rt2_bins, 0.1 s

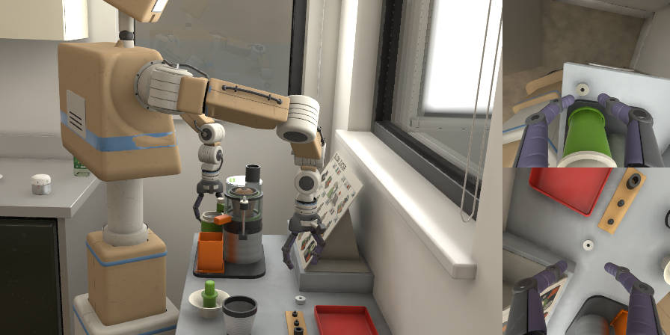R 404 -299 881, 1 0 -100, -100 8 -1, 58, tips 0 -38 146, 0 36 146. L 385 238 831, 0 0 -100, 95 -30 0, 35, tips 0 26 146, 0 -26 146. Base. Camera -460 -1454 1525, 49 83 -26, 86 -50 4

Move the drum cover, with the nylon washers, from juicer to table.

0 132 135 145 127 128 118 137 128 128 128 128 128 128 128 128 128 128 128 128 184 128 128 128 128 128 128 128 128 128
